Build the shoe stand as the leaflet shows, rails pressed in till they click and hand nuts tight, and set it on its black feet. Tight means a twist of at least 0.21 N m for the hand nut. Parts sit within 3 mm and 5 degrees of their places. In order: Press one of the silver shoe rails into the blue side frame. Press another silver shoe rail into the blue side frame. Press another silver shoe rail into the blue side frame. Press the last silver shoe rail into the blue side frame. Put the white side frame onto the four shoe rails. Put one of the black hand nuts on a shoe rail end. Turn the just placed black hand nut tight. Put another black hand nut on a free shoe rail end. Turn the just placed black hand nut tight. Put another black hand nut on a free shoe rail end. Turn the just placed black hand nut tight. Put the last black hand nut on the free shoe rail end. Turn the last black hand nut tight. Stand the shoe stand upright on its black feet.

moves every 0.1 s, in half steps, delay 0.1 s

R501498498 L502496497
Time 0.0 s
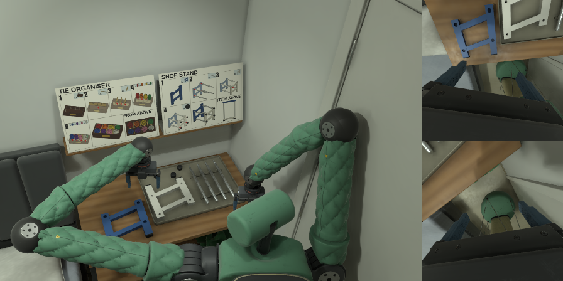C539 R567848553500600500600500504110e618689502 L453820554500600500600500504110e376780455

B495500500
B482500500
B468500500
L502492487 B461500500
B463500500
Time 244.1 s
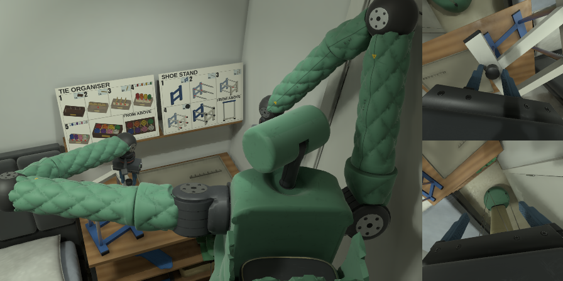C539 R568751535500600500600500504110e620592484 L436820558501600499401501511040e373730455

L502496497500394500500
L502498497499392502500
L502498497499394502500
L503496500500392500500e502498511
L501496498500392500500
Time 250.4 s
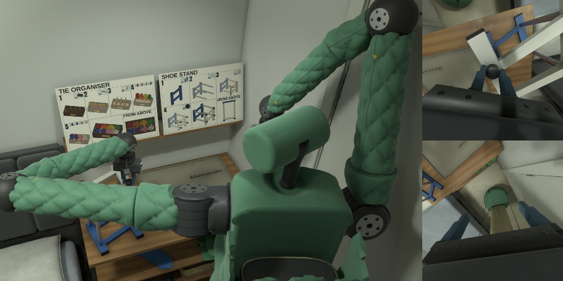C539 R568751535500600500600500504110e620592483 L436820558500600499401500516037e373730455

hold
L501496498500492500500
L502496497500454500500
L502496497500414500500e501498508
L502496497500396500500
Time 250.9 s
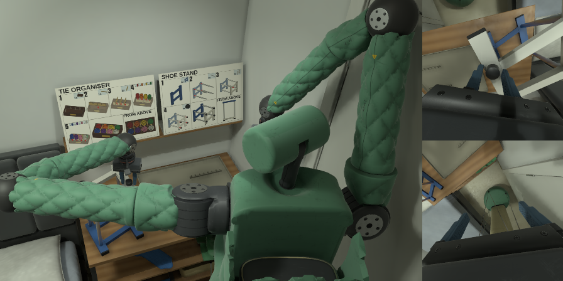C539 R568751535500600500600500504110e621592483 L437821558501600499401501484040e373730455

L503494500500394500500
L502496497499396502500
L501498498499394502500
L503496500500392500500
L504496498500394500500
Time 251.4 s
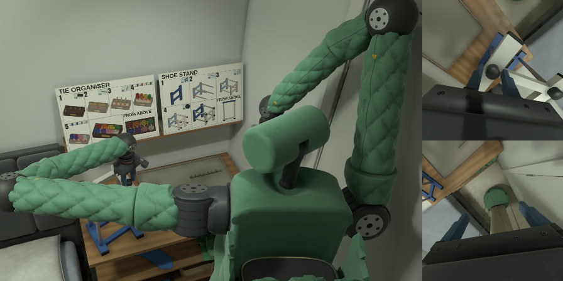C539 R568751535500600500600500504110e620592483 L436820558501600500461500408040e373730455

L502496497499396502500
L501496498499396502500e500500507
L502496497500396500500
L503496500500392500500
L504498498500392500500
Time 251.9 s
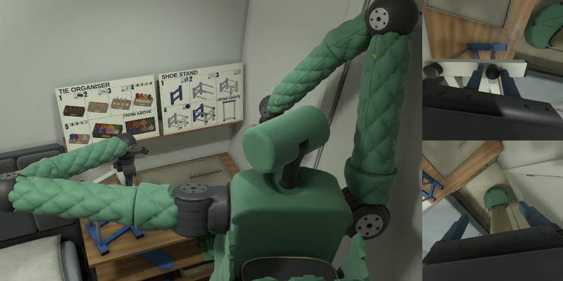C539 R568751535500600500600500504110e620592483 L436820558501600500557500418040e373730455

L502498497500394500500
L501496498500394500500
L501496498500396500500
L502496497500394500500e501500508
L502496497500394500500
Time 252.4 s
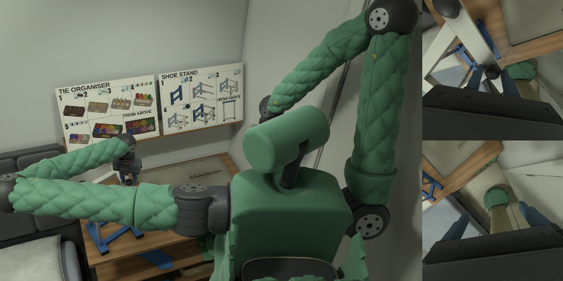C539 R568751535500600500600500504110e620592483 L436820558501600501600499504040e373730454

L503496500500394500500
L502498497498396499500
L501496498498396499500
L502496497499392502500
L504496498499392502500
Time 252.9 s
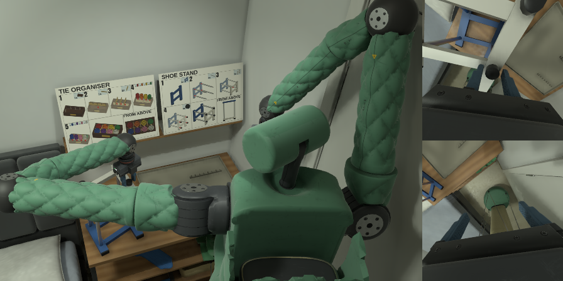C539 R568751535500600500600500504110e620592483 L436820558500600500549500587040e373731455

L504496498500396500500
L502498497500396500500e500496507
L502498497500402500500
L501494498500438500500
L502498497500480500500
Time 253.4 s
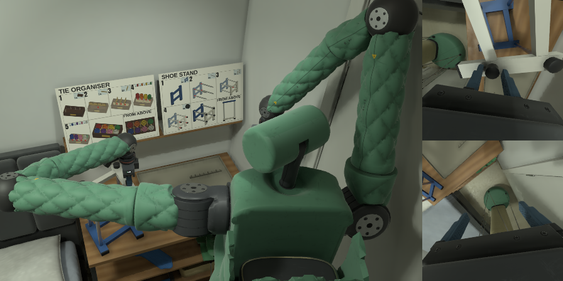C539 R568751535500600500600500504110e620592483 L436820558500600499467501594040e373730455

hold
L502496497500500500460
hold
hold
hold
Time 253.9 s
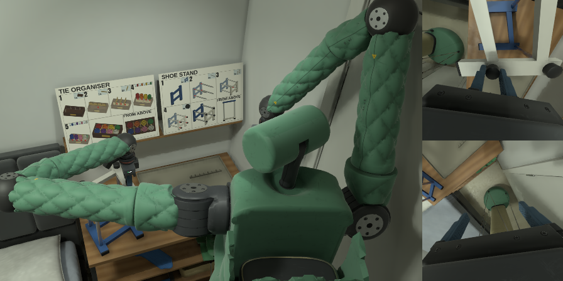C539 R568751535500600500600500504110e620592484 L436820558501600500465501594029e373730455

hold
hold
L503496500502546501500
L503496500502590501500
L503496500502604501500
L503496500502604501500
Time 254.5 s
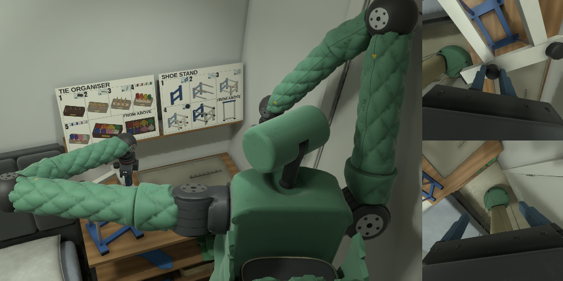C539 R568751535500600500600500504110e620592483 L436820558500600499518500598029e373730455

L503496500503606500500
L504496498501608498500
L502496497501604498500
L504496498501608498500
L504496498503608500500
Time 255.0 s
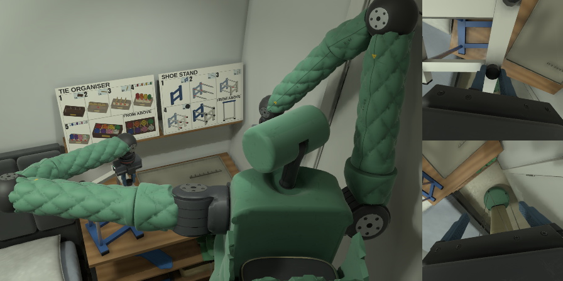C539 R568751535500600500600500504110e620592484 L436820558500600500593500537029e373731455

L504496498501604498500e499498504
L502496497501604498500
L501496498501606498500
L501496498501606498500
L502496497500608500500
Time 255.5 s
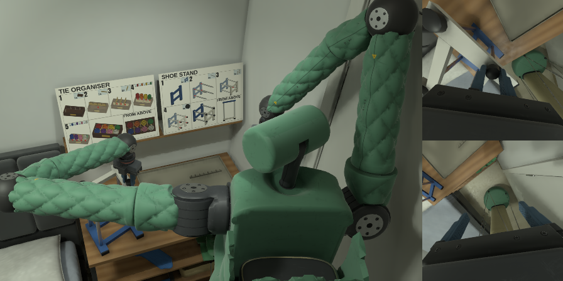C539 R568751535500600500600500504110e620592483 L436820558501600500581500442029e373730455

L502496497500606500500
L502496497500606500500
L502496497500606500500e500496510
L502496497500608500500
L502496497500608500500
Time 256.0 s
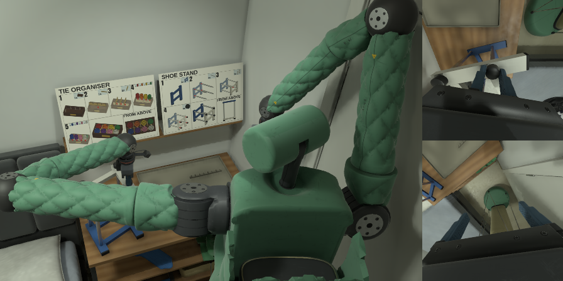C539 R568751535500600500600500504110e620592483 L437820558501600500494500400029e373729455

L502496497500606500500
L502496497500608500500
L502496497500608500500
L502496497500606500500
L501496498501608498500
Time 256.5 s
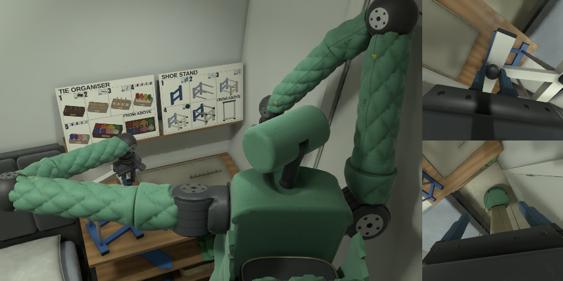C539 R568751535500600500600500504110e620592483 L436821558500600499413500451029e373730455

L501496498501608498500
L502496497500598500511
L504496498500560500500
hold
hold
